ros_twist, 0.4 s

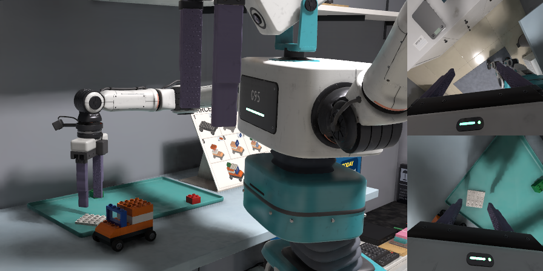R 445 -415 70, 0 0 -100, -49 -87 0, 78. L 372 427 428, 0 0 -100, 0 -100 0, 128. Base. Camera 537 1010 507, -26 -95 -18, -96 27 2

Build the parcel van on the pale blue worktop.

right_twist: {linear: {x: 0.002, y: -0.001, z: -0.020}, angular: {x: 0.00, y: 0.00, z: 0.00}}
right_gripper: {position: 0.078}
left_twist: {linear: {x: 0.000, y: 0.000, z: 0.000}, angular: {x: 0.00, y: 0.00, z: 0.00}}
left_gripper: {position: 0.128}
cmd_vel: {linear: {x: 0.000, y: 0.000}, angular: {z: 0.000}}
